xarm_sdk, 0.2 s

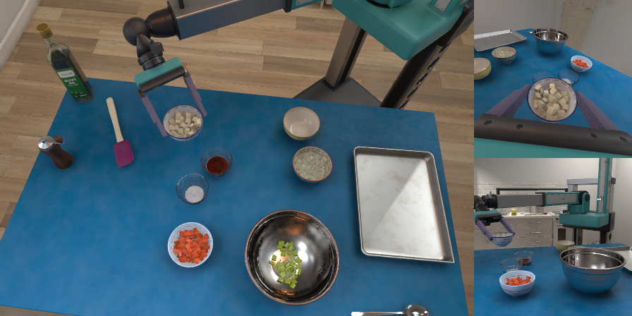R 863 -3 1013, 9 83 -55, 99 -11 0, 113. Camera 1079 508 1826, -29 -36 -89, -79 62 0
arm.set_servo_cartesian([862.8, -3.3, 1012.9, -179.6, -56.5, 83.4])
arm.set_gripper_position(749)

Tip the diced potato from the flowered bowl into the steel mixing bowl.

arm.set_servo_cartesian([869.1, 48.5, 1029.8, -179.7, -56.8, 83.4])
arm.set_gripper_position(683)
